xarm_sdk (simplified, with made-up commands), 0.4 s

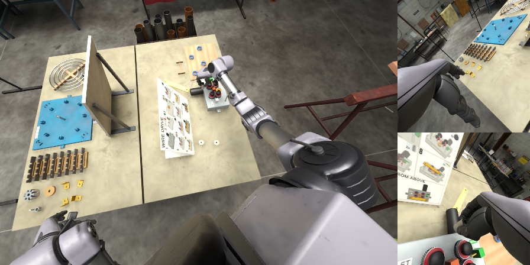R 603 -426 127, 0 -1 -100, 92 40 0, 12, tips 14 34 125, 22 61 126, 5 60 125, -12 41 57, -27 38 53. L 380 394 288, 0 0 -100, -78 -63 0, 96, tips 15 12 123, 26 -105 124, 5 -106 125, -16 -106 122, -40 -102 103. Base. Camera 199 -34 842, 24 -21 -95, -66 -75 0
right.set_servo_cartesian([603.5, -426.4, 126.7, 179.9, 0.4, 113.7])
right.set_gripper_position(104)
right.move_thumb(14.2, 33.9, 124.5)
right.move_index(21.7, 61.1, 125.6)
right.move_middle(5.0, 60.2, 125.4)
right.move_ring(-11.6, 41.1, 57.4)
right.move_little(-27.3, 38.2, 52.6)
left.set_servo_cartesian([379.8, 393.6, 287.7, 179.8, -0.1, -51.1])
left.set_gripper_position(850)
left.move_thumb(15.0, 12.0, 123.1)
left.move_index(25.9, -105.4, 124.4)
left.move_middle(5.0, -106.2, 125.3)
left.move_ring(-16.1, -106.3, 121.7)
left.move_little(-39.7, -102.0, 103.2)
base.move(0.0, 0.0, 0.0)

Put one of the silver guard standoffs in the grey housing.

right.set_servo_cartesian([602.5, -516.3, 169.0, 180.0, 0.3, 96.1])
right.set_gripper_position(0)
right.move_thumb(16.7, 51.3, 118.9)
right.move_index(20.7, 51.9, 122.7)
right.move_middle(5.0, 52.2, 121.3)
right.move_ring(-11.6, 42.1, 55.9)
right.move_little(-27.1, 38.4, 51.9)
left.set_servo_cartesian([379.8, 393.5, 287.3, 179.7, 0.0, -51.1])
base.move(0.0, -0.1, 0.0)
